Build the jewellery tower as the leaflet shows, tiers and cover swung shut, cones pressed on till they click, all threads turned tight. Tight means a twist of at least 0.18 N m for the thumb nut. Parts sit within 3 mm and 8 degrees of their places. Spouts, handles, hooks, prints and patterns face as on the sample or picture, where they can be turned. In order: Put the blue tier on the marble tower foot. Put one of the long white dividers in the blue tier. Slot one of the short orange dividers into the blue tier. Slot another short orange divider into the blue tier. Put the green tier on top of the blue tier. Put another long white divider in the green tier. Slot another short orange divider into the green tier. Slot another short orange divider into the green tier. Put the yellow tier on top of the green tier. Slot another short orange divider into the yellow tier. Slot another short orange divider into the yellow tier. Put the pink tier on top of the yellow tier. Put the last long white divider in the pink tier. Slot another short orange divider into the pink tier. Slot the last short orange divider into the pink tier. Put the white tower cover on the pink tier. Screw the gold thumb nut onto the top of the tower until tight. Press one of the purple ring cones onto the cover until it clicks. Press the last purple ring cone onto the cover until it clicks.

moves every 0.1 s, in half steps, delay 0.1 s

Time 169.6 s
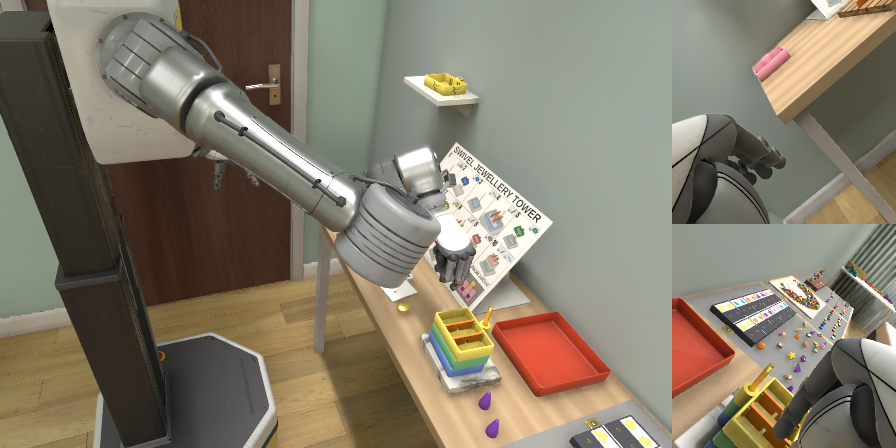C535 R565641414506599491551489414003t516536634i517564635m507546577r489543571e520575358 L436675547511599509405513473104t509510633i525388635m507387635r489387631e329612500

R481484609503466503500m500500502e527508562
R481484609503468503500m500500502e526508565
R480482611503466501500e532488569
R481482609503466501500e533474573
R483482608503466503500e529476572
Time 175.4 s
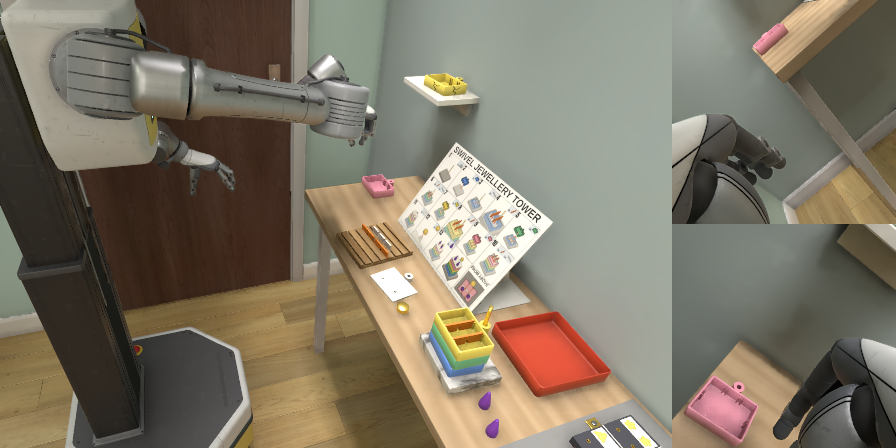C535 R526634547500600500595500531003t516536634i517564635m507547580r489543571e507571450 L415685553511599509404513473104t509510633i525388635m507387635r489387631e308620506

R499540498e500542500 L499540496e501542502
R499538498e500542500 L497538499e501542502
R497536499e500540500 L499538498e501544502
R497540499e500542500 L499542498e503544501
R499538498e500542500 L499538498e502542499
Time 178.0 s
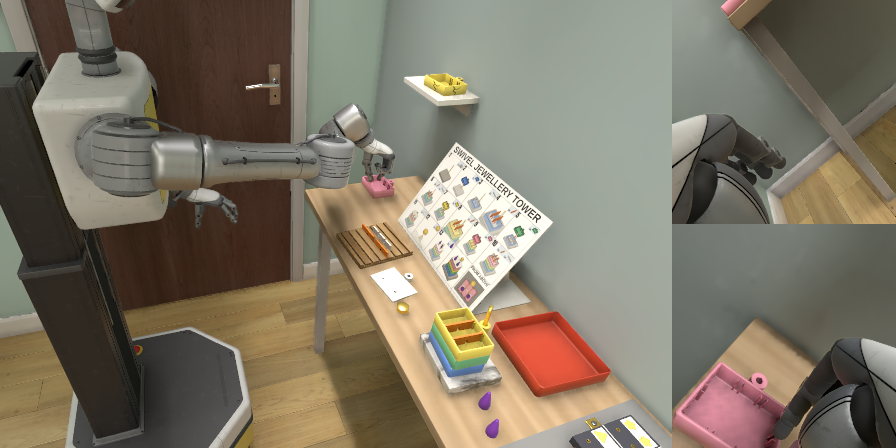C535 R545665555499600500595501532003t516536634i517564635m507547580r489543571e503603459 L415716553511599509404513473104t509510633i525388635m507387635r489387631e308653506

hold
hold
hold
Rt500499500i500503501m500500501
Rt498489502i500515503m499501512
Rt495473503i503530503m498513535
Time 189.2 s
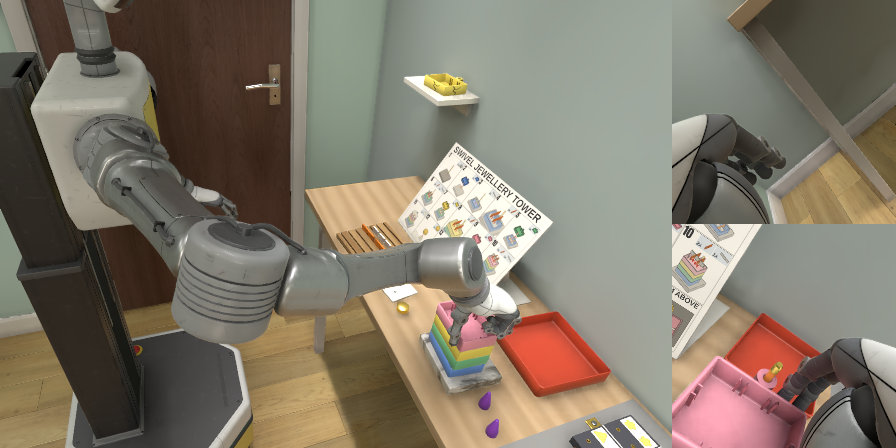C535 R574650385500600502597500524079t511503634i526599636m507598635r489546561e477573334 L415716553511599509404513473104t509510633i525388635m507387635r489387631e308653506

R496494501r500499506
R498482501r500500504
R499470498r500500503
R499466496
R499470496r500500501
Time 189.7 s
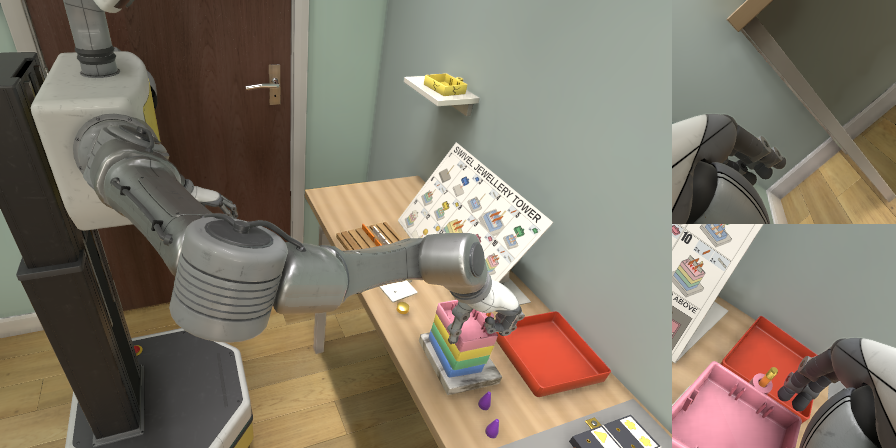C535 R575647385500600502597500524084t510500634i526601636m507602635r489544570e477572334 L415716553511599509404513473104t509510633i525388635m507387635r489387631e308653506

R499480498
R497490499
hold
hold
hold
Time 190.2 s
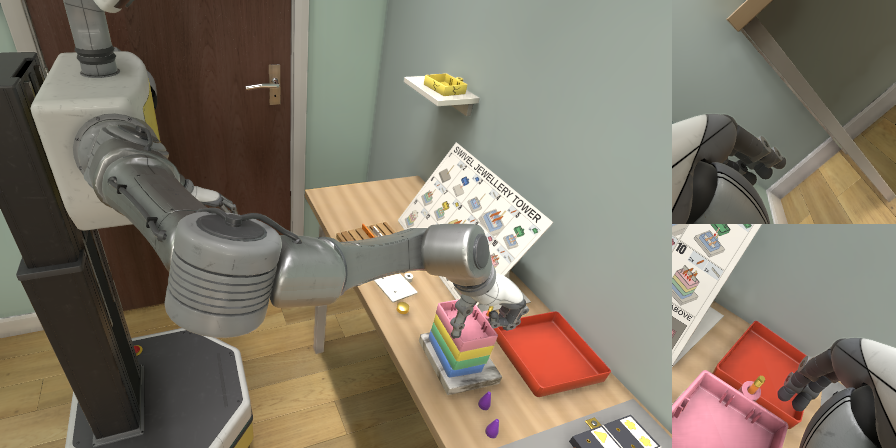C535 R575643384500600502597500524084t510500634i526601636m507602635r489544571e476570333 L415716553511599509404513473104t509510633i525388635m507387635r489387631e308653506

Ri499501500m499498500
Rt499497500i497504500m498482495
Rt499493500i494508500m498461480
Rt499491500i493509499m500451456
Rt499493499i494506498m501466453
Ri496503499m501485467
hold
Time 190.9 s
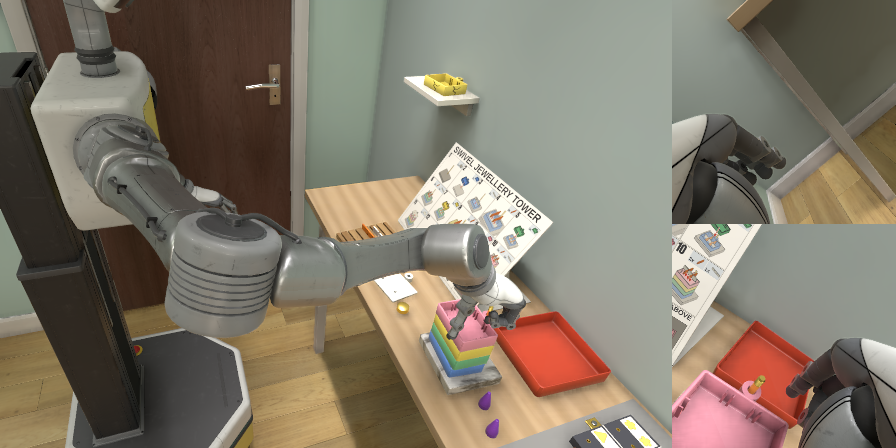C535 R575643384500600502597500524073t509491633i518611635m506550595r489544571e476570334 L415716553511599509404513473104t509510633i525388635m507387635r489387631e308653506

Rt500499500m500499496
Rt500501500
R487488505t501507501i500496501
R470476512t502511501i500493501
R454464529501496497500t502512501i500491501
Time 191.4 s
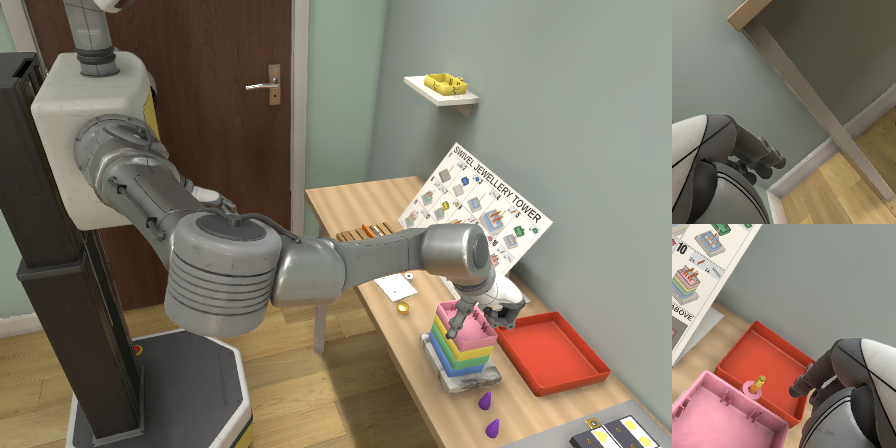C535 R574642385500600502597500524070t509493633i516611635m506547581r489544571e475570333 L415716553511599509404513473104t509510633i525388635m507387635r489387631e308653506

R442460549t502511500i500493499
R439464569501496497500t502510500i500497498
R446474580499496498500t502510500i500498498
R454480585499494498500t502511500i500497499
R460486589501496497500t502510500i500493500e523502515
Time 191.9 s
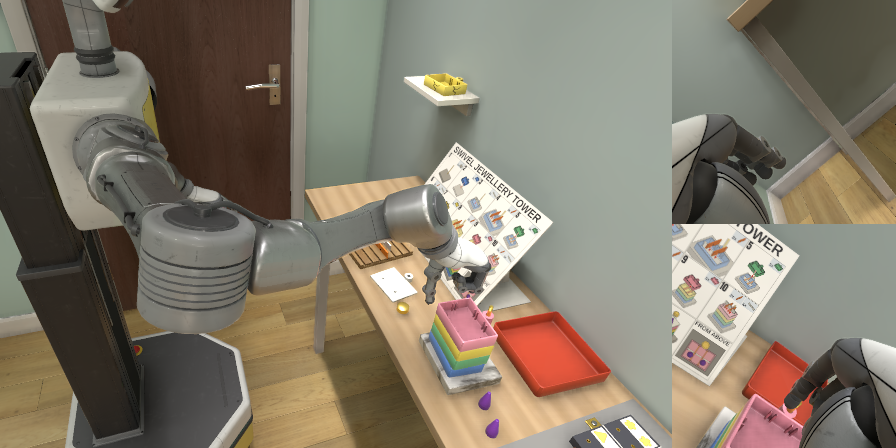C535 R561634398502600502596497527046t512510634i516598635m506547581r489544571e471566331 L415716553511599509404513473104t509510633i525388635m507387635r489387631e308653506

R463488590501496497500t502510500i500490500
R463492592501496497500t501508500i500489500
R466494593501496497500t501507500i500489500
R469496594501496497500t501506500i500489500
R470498594501496497500t501506500i500489500
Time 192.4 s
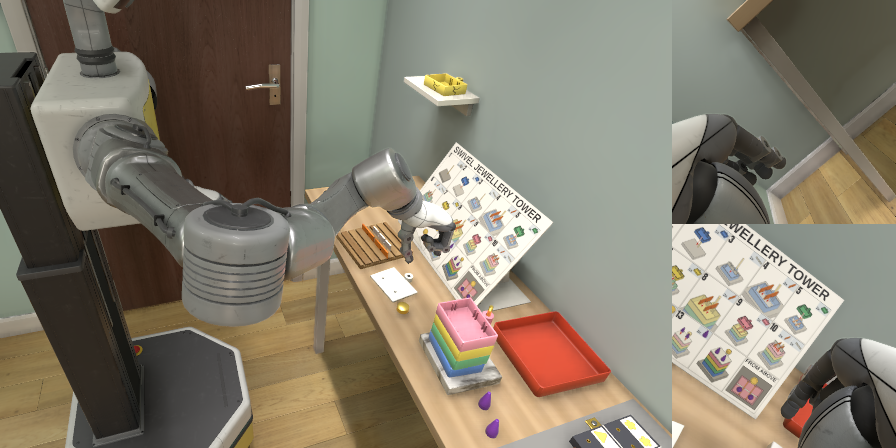C535 R551632422505600503595494530026t514524634i516585635m506547581r489544571e480570337 L415716553511599509404513473104t509510633i525388635m507387635r489387631e308654506

R471502595501496497500t501507500i500489500
R474508597501496497500t501509500i500489500e560526558
R475512594499496498500t500500499i500496500
R479518592499496498500t500505498i500493498m500500498r500500499
R482526591501494497500t500499500i500498500m500500499r500500501
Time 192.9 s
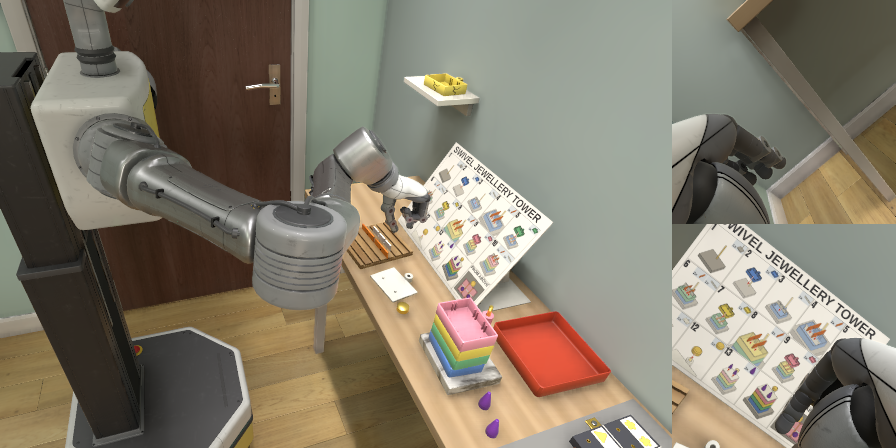C535 R545633448507600503594492534008t516533634i517569636m506547581r489544571e495577351 L415716553511599509404513473104t509510633i525388635m507387635r489387631e308653506

R488536589502494495500t500501501i500496500
R490546584t500500501m500500501r500500501
R496554577500496496500t500503501e534552570
R502562570500494496500t501506499i501494499m500501500r500500499e527554567
R508572559t501513496i502486496m500500497r500500497e518558555
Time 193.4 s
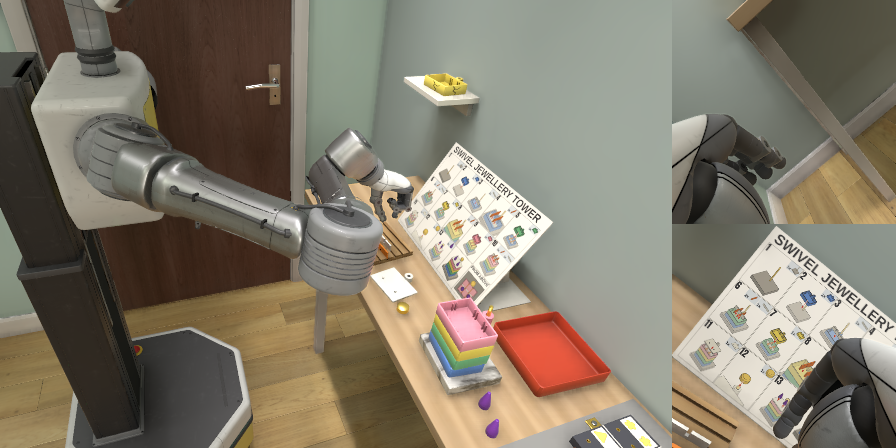C535 R543644471510599504592489538006t516534634i517565635m507547580r489544572e507590370 L415716553511599509404513473104t509510633i525388635m507387635r489387631e308653506

R513580549503496497500t500501500i500499500m500501500r500500499e510560546
R515572537503496497500i499505501m500500501r500500501
R513558523501496497500
R509536512501498497500r500500501
R503518503
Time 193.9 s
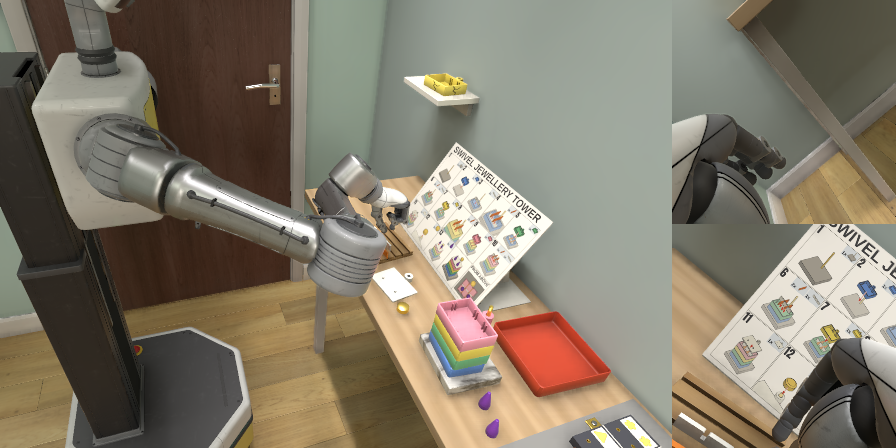C535 R547663483512599505590487541001t516537634i517563635m507547580r489544571e510604381 L415716553511599509404513473104t509510633i525388635m507387635r489387631e308653506

R500504500
hold
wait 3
R499498498
R499498496
hold
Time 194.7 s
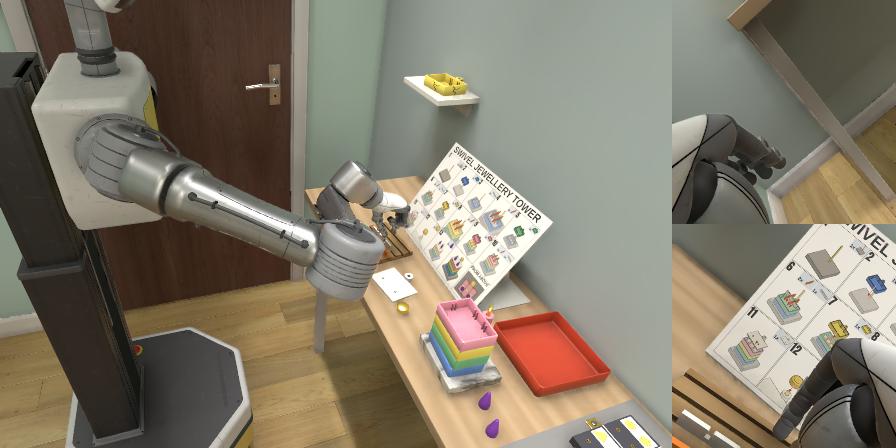C535 R547666483512599506590487541002t516537634i517564635m507547580r489544572e510606382 L415716553511599509404513473104t509510633i525388635m507387635r489387631e308653506

R499498498
hold
hold
R498510501
R501520502
R501526502
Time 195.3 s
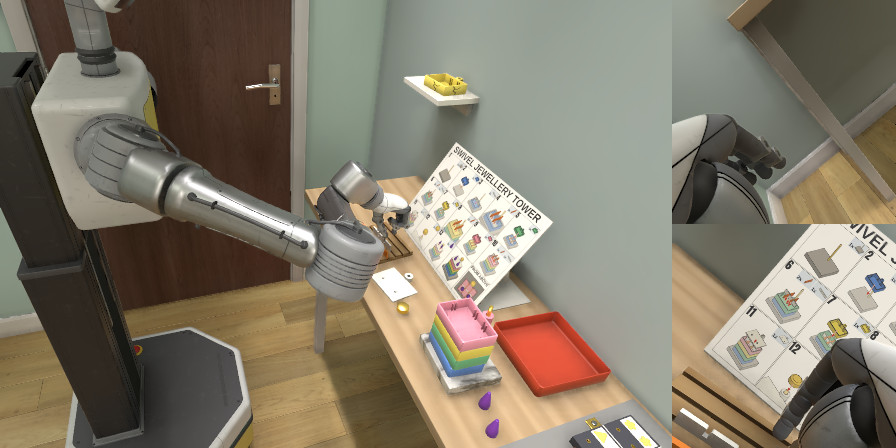C535 R548666483512599505590487541002t516537634i517564635m507547580r489544572e510607382 L415716553511599509404513473104t509510633i525388635m507387635r489387631e308653506

R500528500
R498528501e497516503
R497524499e497512503
R497512499e499506503
hold
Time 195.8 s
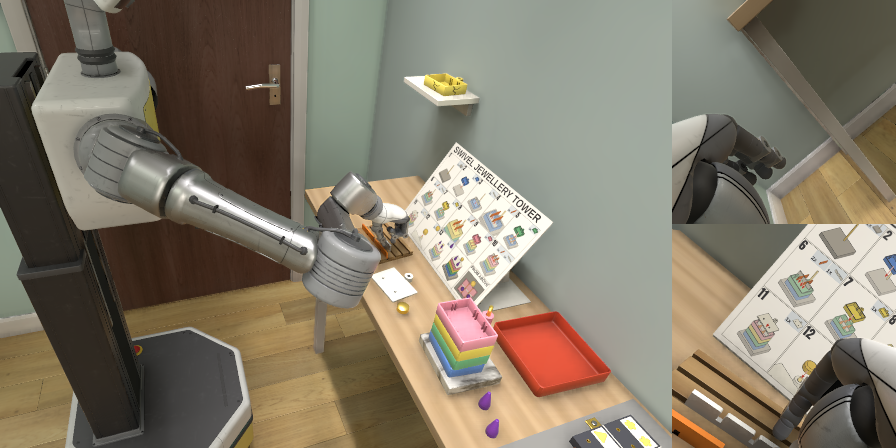C535 R548674483512599505590487541002t516537634i517564635m507547580r489544572e509611383 L415716553511599509404513473104t509510633i525388635m507387635r489387631e308653506

Rt500499500
R498498501
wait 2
Rt500503500i500498500
Rt501504500i501497500
Rt501504500i501496500
Rt500504500i500496500
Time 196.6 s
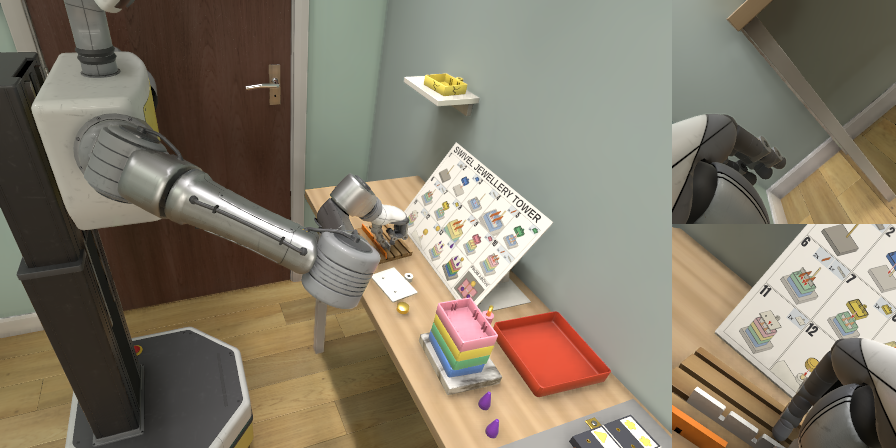C535 R548675483512599505590487541000t517539634i517562635m507547580r489544572e509611383 L415716553511599509404513473104t509510633i525388635m507387635r489387631e308653506

Rt501504500i500496500
Rt500500501i500496500
Rt500508497i501492497m500500499r500500499
Rt503525489i505476488m500500497r500500497
Rt505540477i508465477m500500496
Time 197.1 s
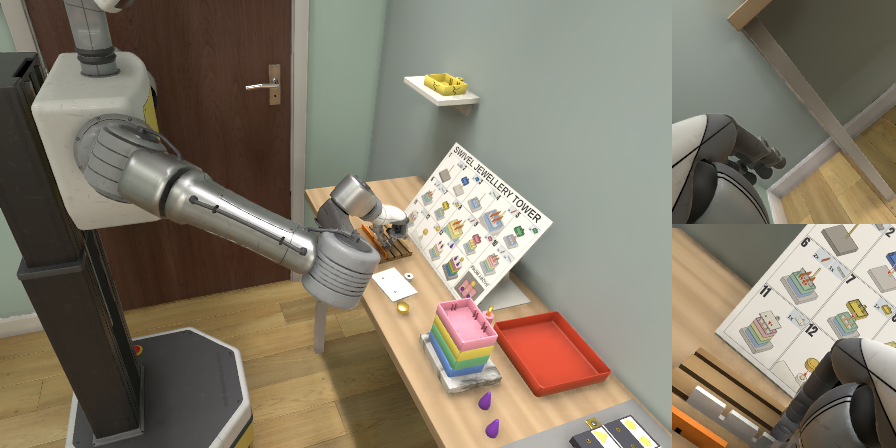C535 R548674483512599506590487541000t517541635i518558636m507547580r489544571e509611383 L415716553511599509404513473104t509510633i525388635m507387635r489387631e308653506

Rt506542475i509462475r500500497
R500490500t506541475m500500497r500500497
R500478500t506541476i509462475m500500497r500500497
R499460496t506540476m500500497r500500497
R500440489t505540476m500500497r500501497
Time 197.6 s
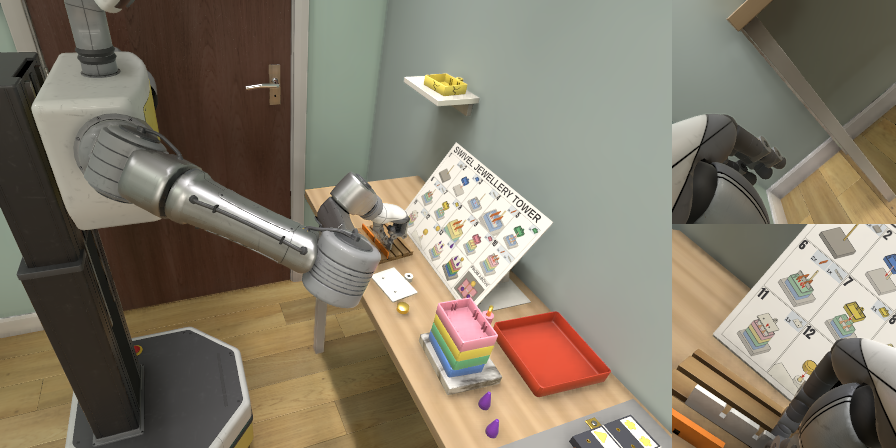C535 R548673483512599506590486541000t518544633i518557635m507547575r489544566e509610383 L415716553511599509404513473104t509510633i525388635m507387635r489387631e308653506

R504426473500502500500t505540476m500500497r500501497e503450475
R511418452500504500500t505540476m500500497r500501497e497434456
R517422435500504500500t505540476m500500497r500501497
R519426424500504500500t505540476m500500497
R521438416500504500500t505540476m500501497r500501499
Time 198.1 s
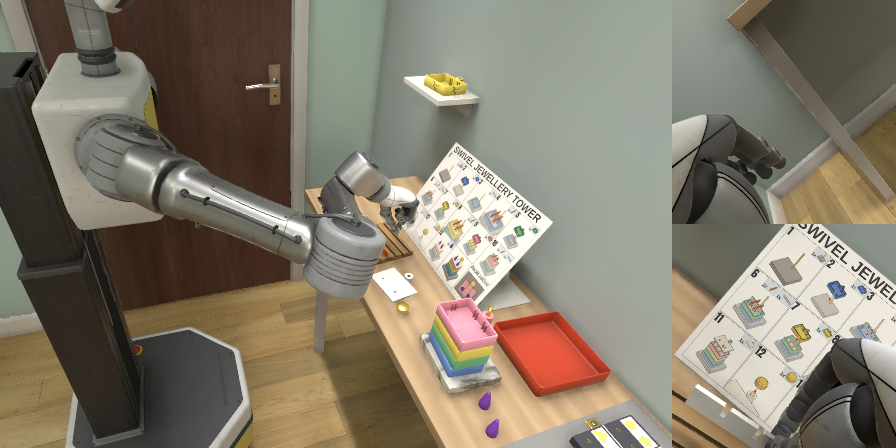C535 R551654474513599506591486539000t518544633i518557635m507548570r489545562e508597373 L415716553511599509404513473104t509510633i525388635m507387635r489387631e308653506

R523448411500506500500t505540476r500501499
R523460407t505540476i509461474e461450429
R524470402500504500500t505540476
R527480399500506500500t505540476
R527488399498506501500t505540476
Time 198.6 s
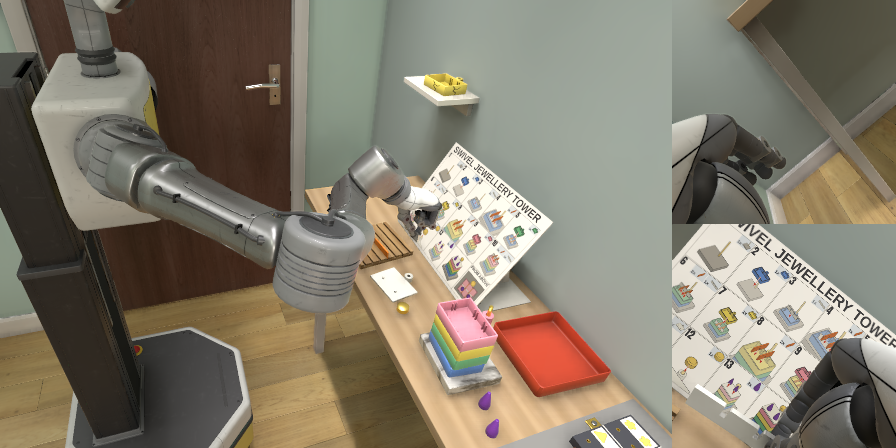C535 R557642450513599506593486535000t518544633i518557635m507549568r489546560e498584354 L415716553511599509404513473104t509510633i525388635m507387635r489387631e308654506

R527492399498506501500t505540476
R526496397500506500500t505540476e451468453
R525498400t505540476
R524498398500504500500t505540476
R526498397500506500500t505540476
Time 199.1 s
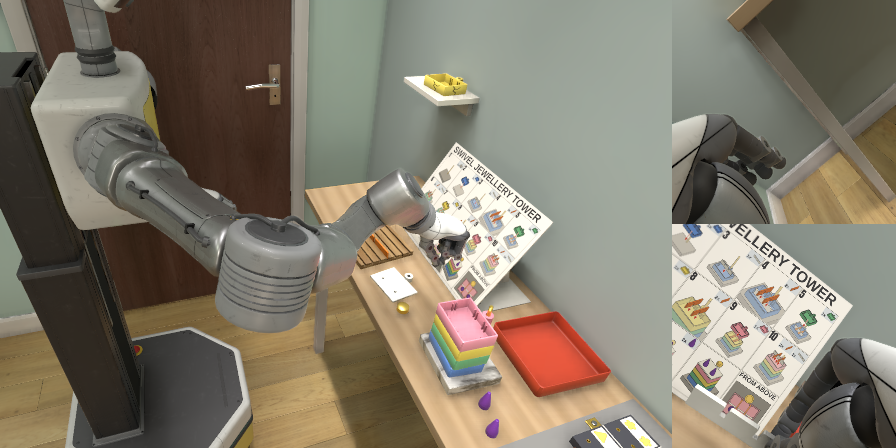C535 R564640422513599505594486531000t518544633i518557635m507549568r489546560e484576340 L415716553511599509404513473104t509510633i525388635m507387635r489387631e308653506

R527496399500506500500t505540476
R525498402500506500500t505540476
R525498402t505540476
R520498415500504500500t505540476
R513496437t505540476
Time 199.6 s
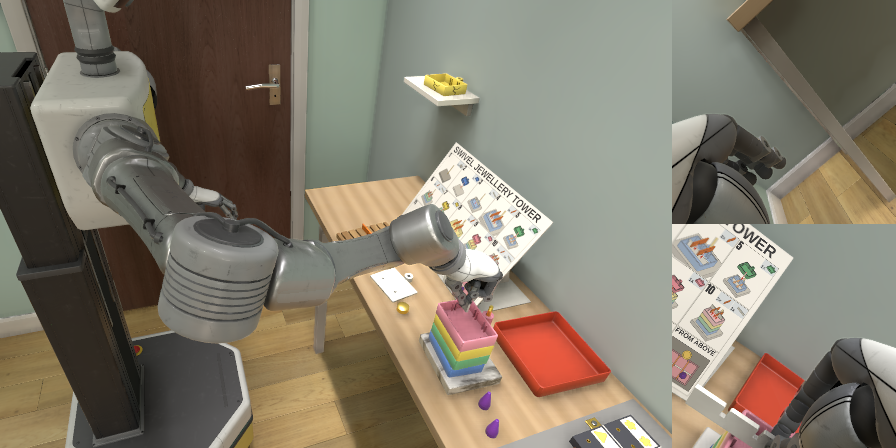C535 R572641395513599505595487526000t518544633i518557635m507549568r489546560e474571332 L415716553511599509404513473104t509510633i525388635m507387635r489387631e308653506

R509496462497502499500t505540476
R504496483497502499500t505540476
R500498494t505540476
R497498499t505540476
Rt505540476
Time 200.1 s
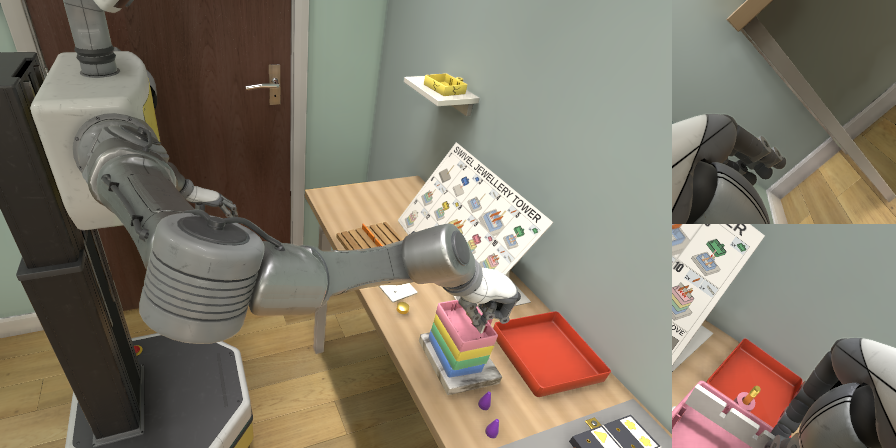C535 R574641385513599504596487525000t518544633i518557635m507549568r489546560e471569331 L415716553511599509404513473104t509510633i525388635m507387635r489387631e308653507

Rt505540476
Rt505540476
Rt505540476
Rt505540476
R497496503t505540476
Rt505540476
R497496503t505540476
Rt505540476
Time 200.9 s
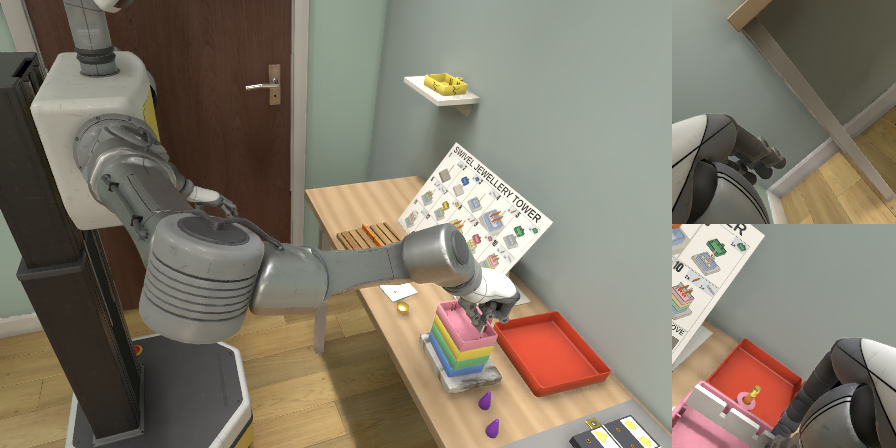C535 R574640385513599504596487525000t518544633i518557635m507549568r489546560e471569331 L415716553511599509404513473104t509510633i525388635m507387635r489387631e308653506

Rt505540476
Rt505540476
R496504501502500499500t505540476
R497510503501498497500t505540476
R498516501501498497500t505540476
R498520501t505540476
R498524501t505540476
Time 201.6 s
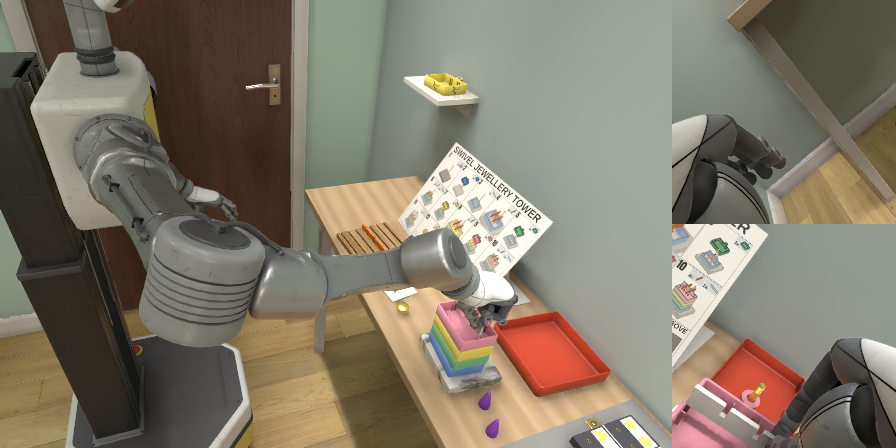C535 R574643385514599505596485526000t518544633i518557635m507549568r489546560e471570331 L415716553511599509404513473104t509510633i525388635m507387635r489387631e308653506

R497524503t505540476
R497520503t505540476
R498516501t504540476
Rt504539477
R498502501t504539477
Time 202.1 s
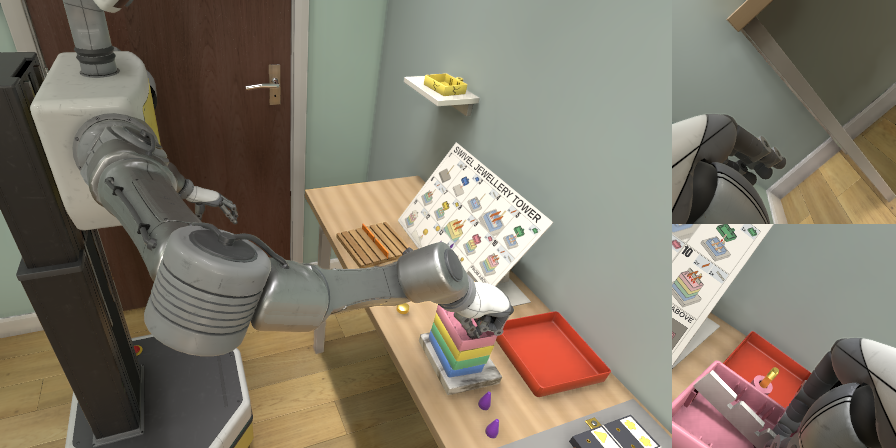C535 R574649385514599505596485525000t518545633i518558635m507549568r489546560e472573331 L415716553511599509404513473104t509510633i525388635m507387635r489387631e308653506

Rt504539477
Rt504539477
R498500501t504539477
R498490501t504539477
R498478501t504539477
R498468501t504539477e496478501
R498464501t504539477
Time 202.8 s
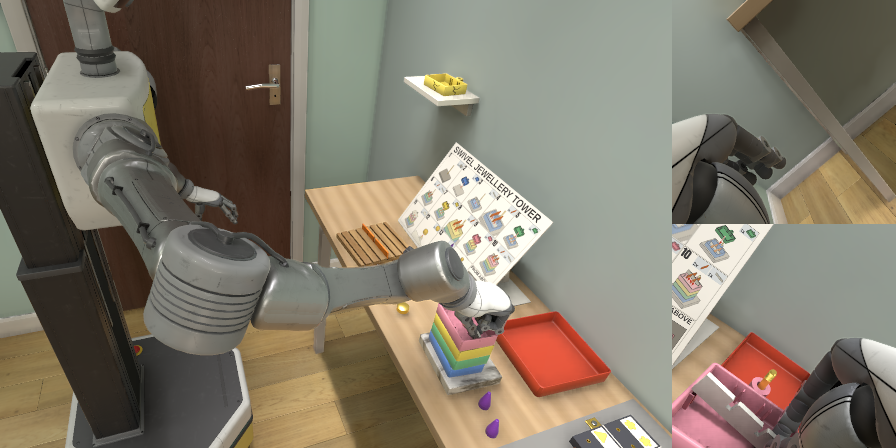C535 R574647385514599505596485526000t518545633i518558635m507549568r489546560e472573331 L415716553511599509404513473104t509510633i525388635m507387635r489387631e308653506

R497466503t504539477
R496472501t504539477
R498480501t504539477
Rt504539477i509460473
R498496501t504539477
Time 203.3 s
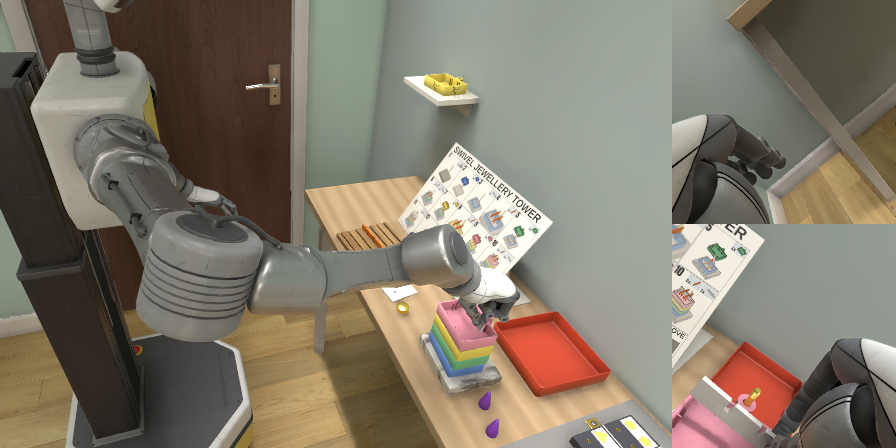C535 R574640385514599505596485526000t518545633i518558635m507549568r489546560e471568331 L415716553511599509404513473104t509510633i525388635m507387635r489387631e308653506

Rt504539477
Rt504539477
Rt504539477
Rt504539477
R497498503493498499500t504539477
R495498504488498496500t504539477
R494500507480498493500t504539477
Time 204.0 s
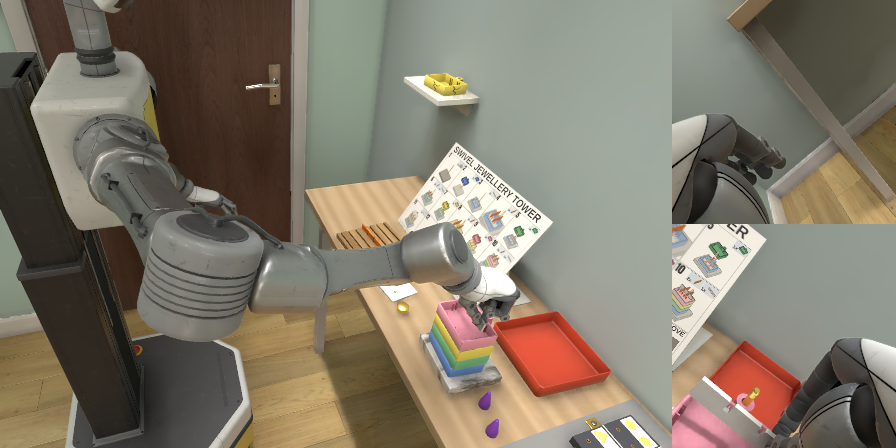C535 R574640385515599502595485527000t518545633i518558635m507549568r489546560e471568331 L415716553511599509404513473104t509510633i525388635m507387635r489387631e308653506

R496500506475496491500t504539477
R496500506477496492500t504539477
R496498506483498494500t504539477
R497498503t504539477
Rt504539477
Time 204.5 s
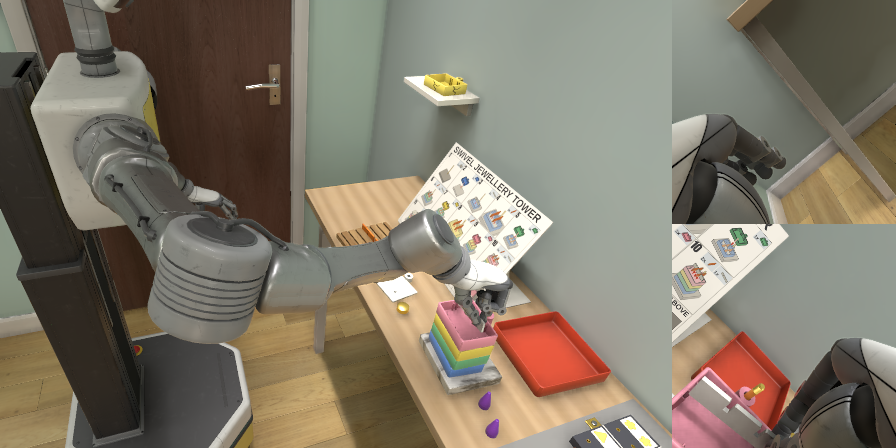C535 R574640386521597485594485532000t518545633i518558635m507549568r489546560e473570332 L415716553511599509404513473104t509510633i525388635m507387635r489387631e308653506

Rt504539477
Rt503539477
Rt503539477
Rt503539477
R498498501t503539477
R498504501508506503500t503539477
R497510499515510505500t503539477
R497516499512508504500t503539477
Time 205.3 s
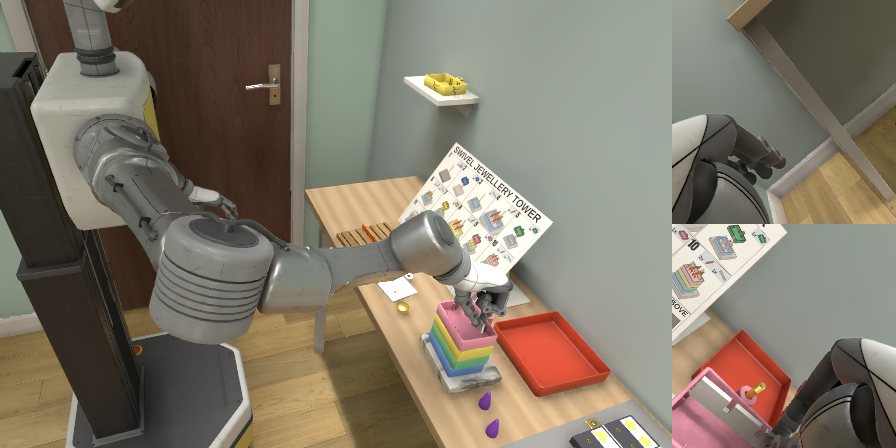C535 R574641386519597488595485528000t518545633i518558635m507549568r489546560e473571332 L415716553511599509404513473104t509510633i525388635m507387635r489387631e308653506

R497520499t503539477
R498524501t503539477
R498524501500498500500t503539477
R498520501500496500500t503539477
R498514501t503539478
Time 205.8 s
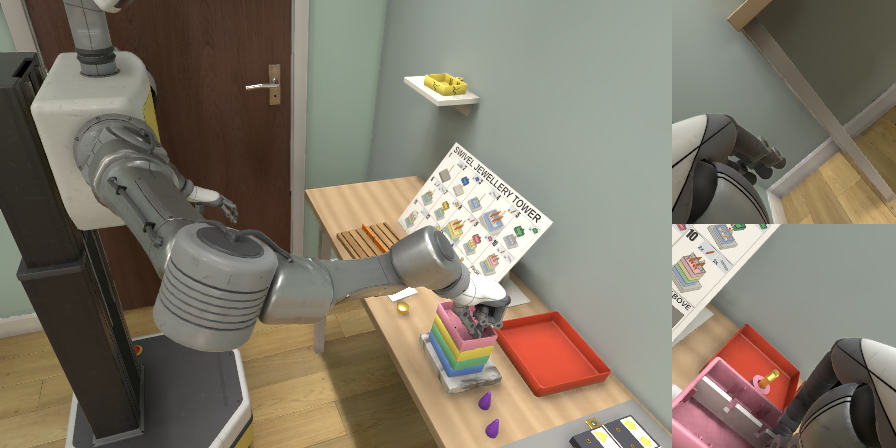C535 R574648385517598491595486526000t518545633i518558635m507549568r489546560e474573332 L415716553511599509404513473104t509510633i525388635m507387635r489387631e308653506

R498506501499498498500t503539478
Rt503539478
Rt503539477
Rt503539478
Rt503539478
Rt503539478
Rt501521491i504477489
Rt500500499i500499500
Rt500499500i500501500
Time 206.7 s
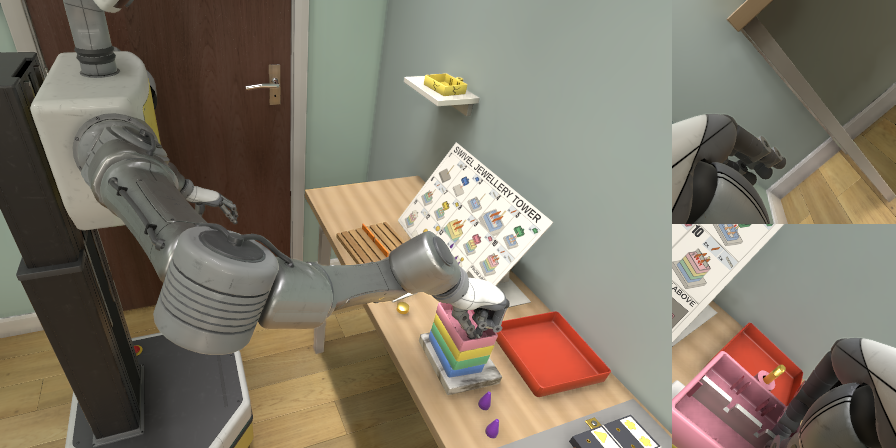C535 R574649385518598491595485527000t518544633i518558635m507549568r489546560e474574332 L415716553511599509404513473104t509510633i525388635m507387635r489387631e308653506

hold
Ri500500499
Rt500500499i500501500
Rt499497499i499503499
Ri499504500
Ri499503500
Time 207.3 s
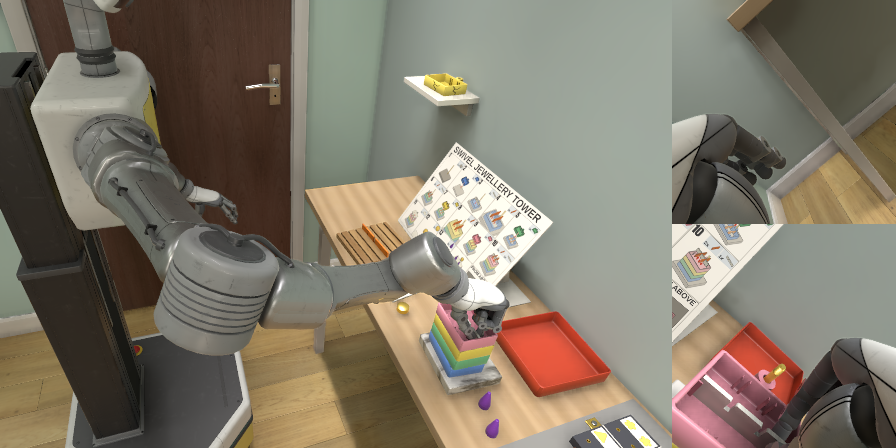C535 R574649385518598491595485527000t517541633i518561635m507549568r489546560e474574332 L415716553511599509404513473104t509510633i525388635m507387635r489387631e308653506

Rt500498501m500500502r500498504
R499484503t500498501m500499508r500499506
R497464503m500499506r500499507
R491450516t500499501m500499508r500499506
R483446543501498502500i500501501m500500506r500499505
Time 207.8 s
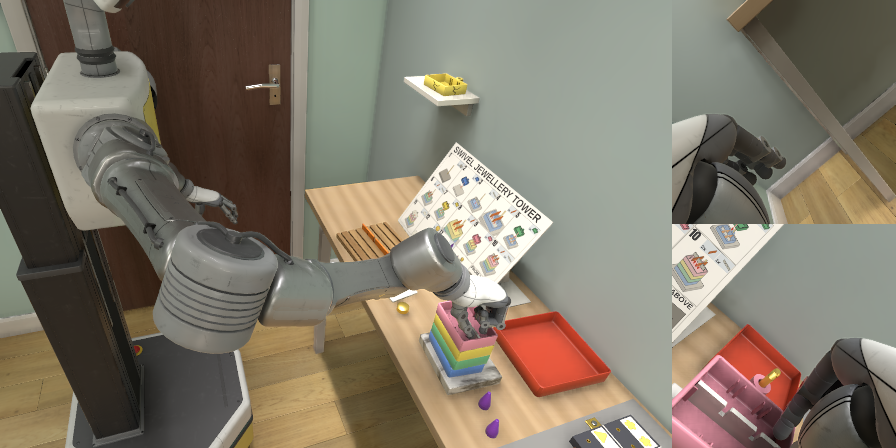C535 R574646385518598491595485527002t516538634i517564635m507547574r489545566e474573332 L415716553511599509404513473104t509510633i525388635m507387635r489387631e308653506

R476454570503496501500t500499500m500500505
R469476590503496501500e524498518
R466492599503496501500m500500501r500500501
R465496602503494501500
R463498603505494502500
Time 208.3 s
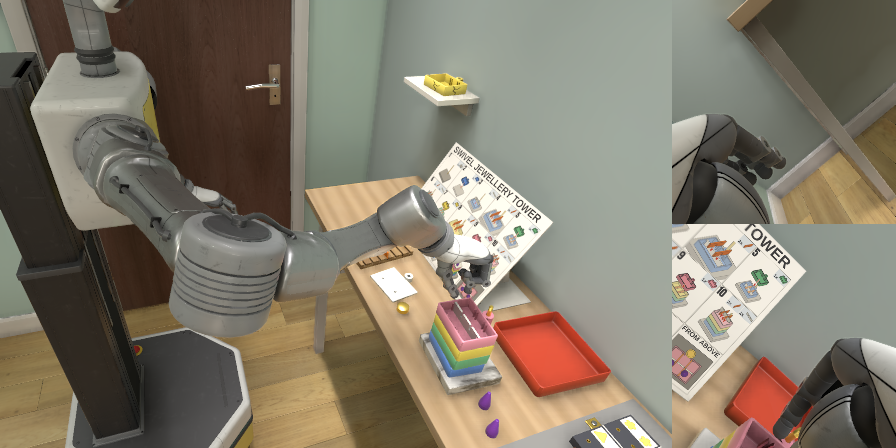C535 R568638404517598494594485530003t516536634i517565636m507547580r489544571e478571335 L415716553511599509404513473104t509510633i525388635m507387635r489387631e308654506

R463498603
R463498601503496501500
R465500600503494501500e547520542
R465506602505494502500e549520547
R465516602505494502500
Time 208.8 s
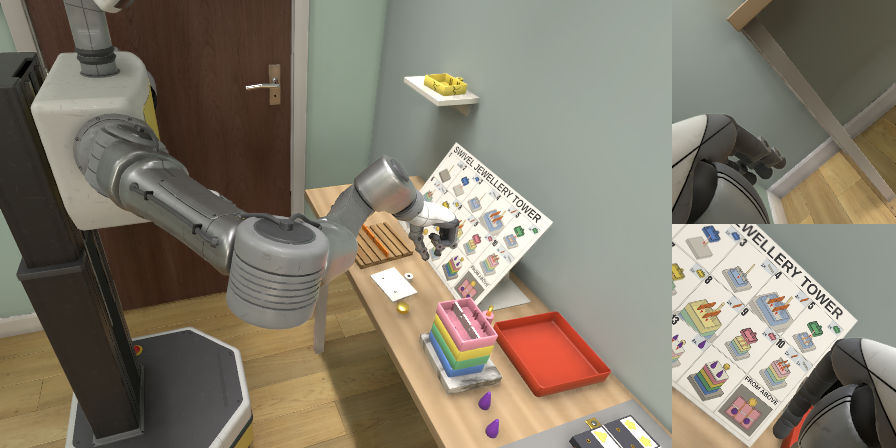C535 R559638431516599497593485534003t516536634i517565636m507547580r489544571e489578344 L415716553511599509404513473104t509510633i525388635m507387635r489387631e308653506

R466530598503494503500
R466542593503494501500
R468550588504494500500e538554558
R469558584505494502500e535552561
R473562578
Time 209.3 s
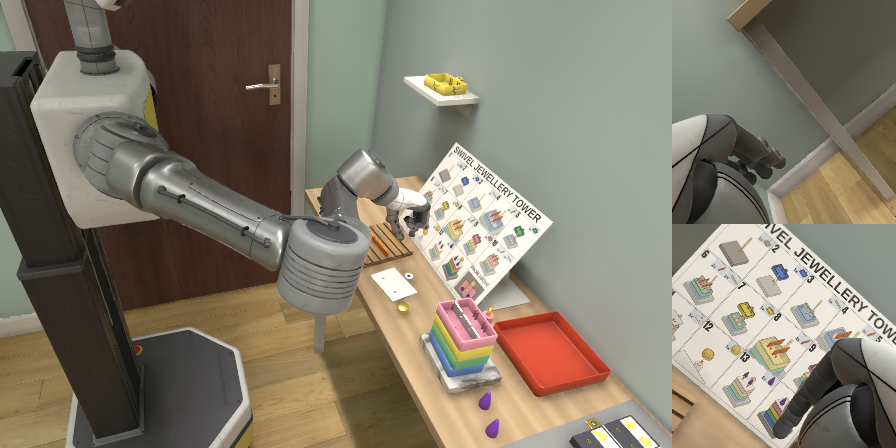C535 R551647457515599502591486538003t516536634i517565636m507547580r489544571e502589359 L415716553511599509404513473104t509510633i525388635m507387635r489387631e309653506

R473568573503496501500
R477562561504496500500
R483546543504496500500
R489528526
R494512511
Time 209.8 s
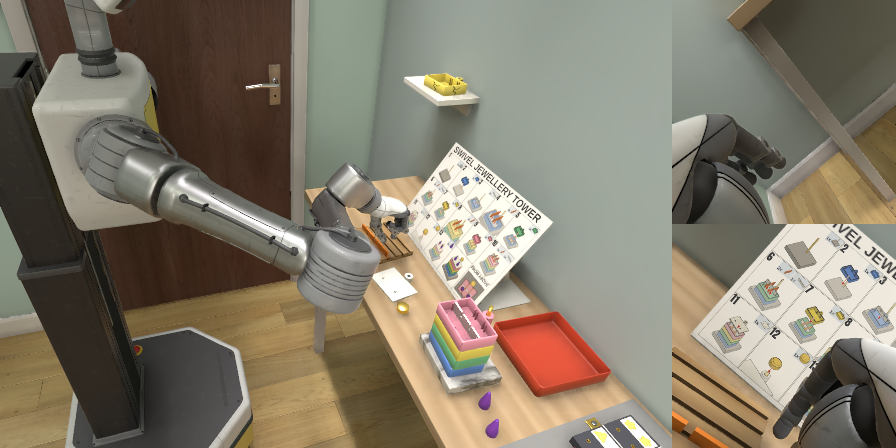C535 R545664475513599505590486541003t516536634i517565636m507547580r489544571e507604373 L415716553511599509404513473104t509510633i525388635m507387635r489387631e308654506

R497504503
hold
R498498501
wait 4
R499498498
R499498496
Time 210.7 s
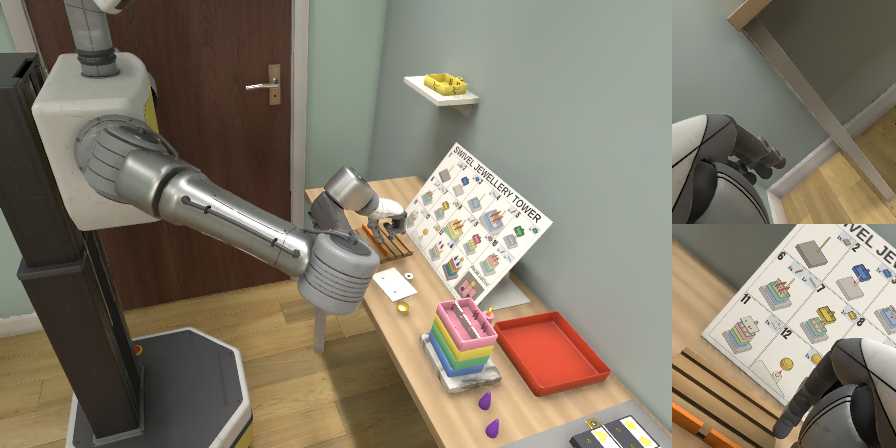C535 R544666476513599506590486541003t516536634i517565636m507547580r489544571e507606375 L415716553511599509404513473104t509510633i525388635m507387635r489387631e308654506

hold
hold
hold
R499508503500498500500
R501520502
R500528500
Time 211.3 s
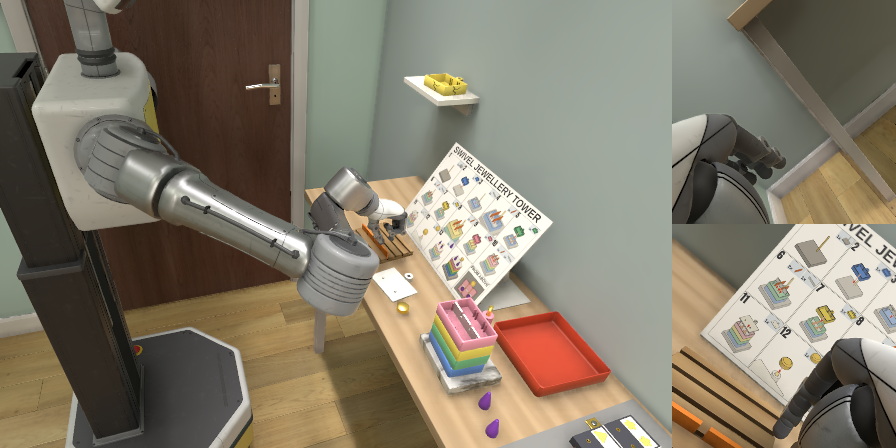C535 R545666476513599506590486541003t516536634i517565636m507547580r489544571e507607375 L415716553511599509404513473104t509510633i525388635m507387635r489387631e308654506

R498530501e497512503
R497528499e498512505
R497524499500500500500
R498514501
R498502501
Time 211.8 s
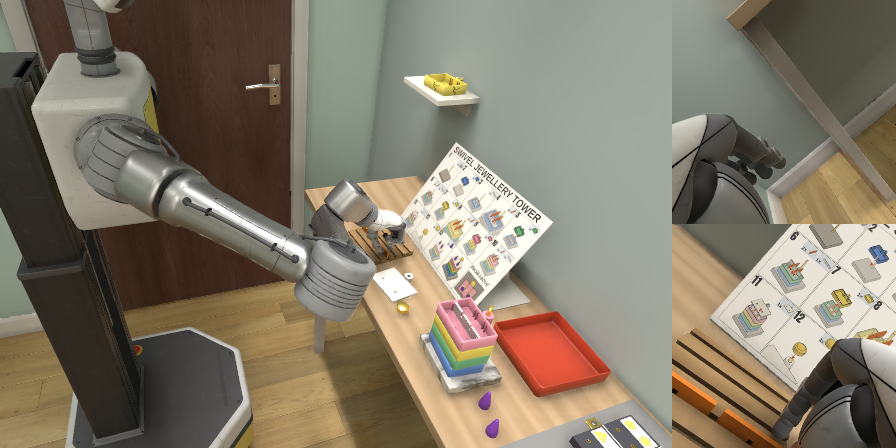C535 R545674476513599505590486542003t516536634i517565636m507547580r489544571e506611375 L415716553511599509404513473104t509510633i525388635m507387635r489387631e308654506

hold
hold
Ri500497500
Rt501504501i501494500
Ri501493500
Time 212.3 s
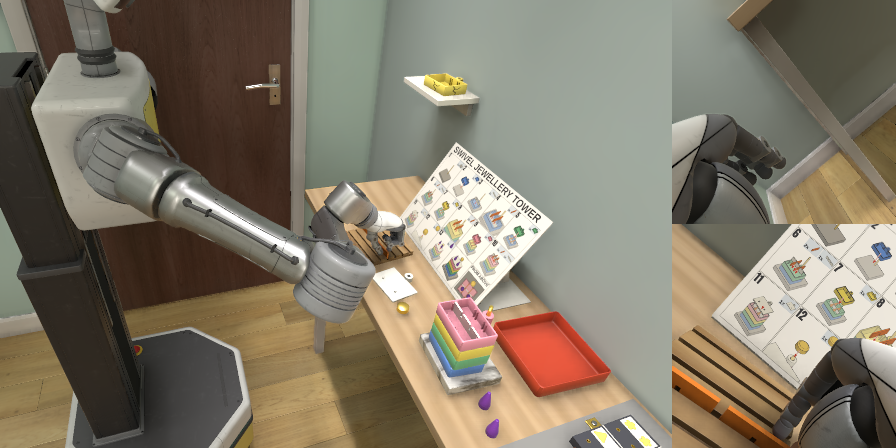C535 R545675476513599506590486542003t516536634i517564636m507547580r489544571e506611375 L415716553511599509404513473104t509510633i525388635m507387635r489387631e308654506

Rt501504500i501493499
Rt501506500i500495499
Rt501504500i500498500
Rt502517494i503483493m500500499r500500499
Rt504531484i507467482m500500496r500500497
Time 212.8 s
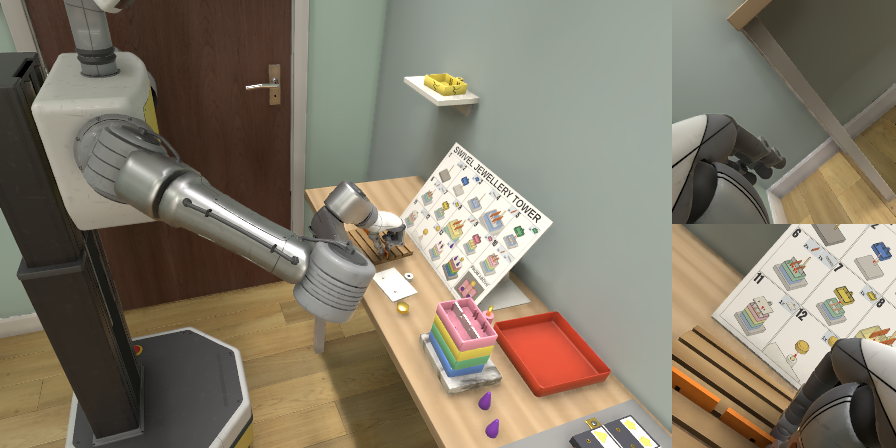C535 R545675476513599506590486542000t517542635i517559636m507547580r489544571e506611375 L415716553511599509404513473104t509510633i525388635m507387635r489387631e308654506

R498496501t506542474i510456470
R498484501t505542475i509458471m500500497r500500497
R499466498t506542476i510458472m500500497r500500497
R501444491500506500500t506541476i510457471m500500497r500500497
R502426484500514500500t505541476m500500497r500500497
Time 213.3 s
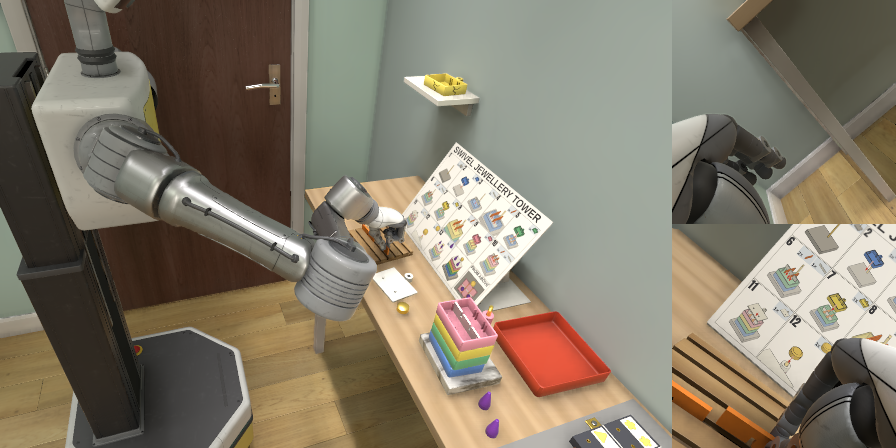C535 R545670476513599506590486541000t517544634i518556636m507547575r489544567e506609375 L415716553511599509404513473104t509510633i525388635m507387635r489387631e308654506

R506422472498526501500t505541476m500500497r500501497e509452494
R510428461497534499500t505541476m500500497r500501497e508456499
R512434454497540499500t505541476m500500497r500501497e506462500
R511442452498540501500t505541476m500500497
R512450450496540501500t505541476m500501498r500501498
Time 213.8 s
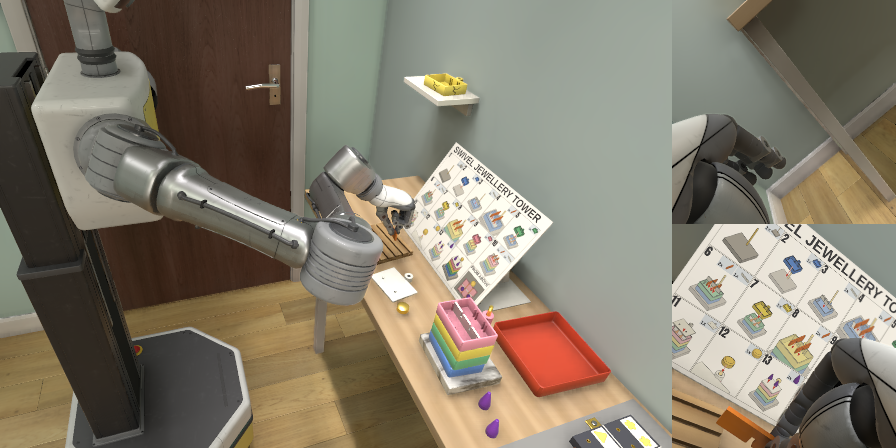C535 R547652466514599502598486515000t517544634i518556636m507547570r489545562e508599373 L415716553511599509404513473104t509510633i525388635m507387635r489387631e308653506

R513458447496540500500t505541476m500501498
R515466445496540500500t505541476r500501499
R516470442498540501500t505541476e500478494
R518478441498540501500t505541476
R518482437496540500500t505540476
